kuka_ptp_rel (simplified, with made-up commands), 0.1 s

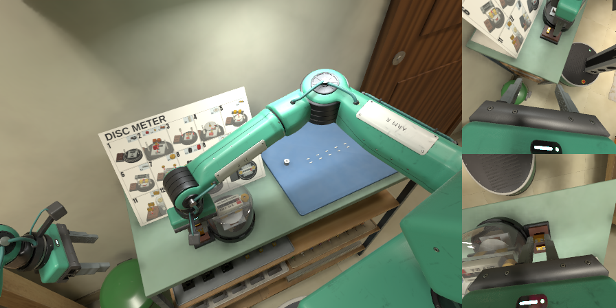R joints 96 -10 -104 84 -82 76 -82, 465 204 53, 0 0 -100, 9 100 0, 23. L joints 116 86 -113 108 -61 78 -64, 482 434 157, 6 -50 -86, -99 -13 0, 71. Torso joints 594. Base. Camera 109 242 763, 59 -26 -76, -48 -87 -7

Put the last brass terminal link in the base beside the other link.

R: PTP_REL {A1 -0.18, A2 -0.08, A3 -0.15, A4 -0.10, A5 -0.14, A6 -0.13, A7 0.01}
R: GRIP(0.0)
L: GRIP(70.8)
